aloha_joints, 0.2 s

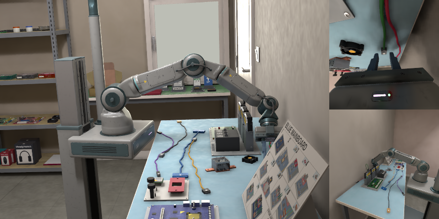R joints -9 65 -16 62 -33 56 -73, 738 -131 29, 6 -66 -75, 100 9 0, 32. Torso joints 539. Base. Camera 754 -1696 571, -26 94 -22, 97 25 -5
[-0.164, 1.139, -0.283, 1.079, -0.576, 0.986, -1.275, 0.29, 0.539, 0.000, 0.000, 0.000]

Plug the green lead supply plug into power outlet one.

[-0.164, 1.157, -0.283, 1.075, -0.577, 0.975, -1.265, 0.29, 0.539, 0.000, 0.000, 0.000]
